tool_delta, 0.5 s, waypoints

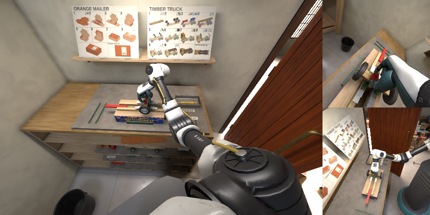R -103 504 541, 0 100 1, -100 0 -4, 12, tips 15 27 124, 15 65 126, 6 44 74, -10 40 66, -21 39 60. Base. Head -33 46. Camera 689, 0 72 69, 100 0 0

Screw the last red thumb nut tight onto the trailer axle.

R500500499499500484488t501515495i502486495m500500495r500500495l501501495 B500500500
